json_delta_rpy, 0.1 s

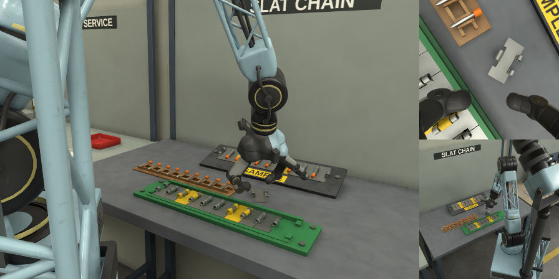R 357 -482 63, 32 -9 -94, 19 -97 16, 44, tips 0 -35 158, 30 124 157, 0 32 160, -30 124 157. Camera -375 -205 394, 95 -19 -26, -19 -98 2

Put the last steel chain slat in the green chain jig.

{"arm": {"position": {"x": 7.8, "y": -1.7, "z": -0.4}, "rotation": {"roll": 0.0, "pitch": -1.8, "yaw": -2.8}}}
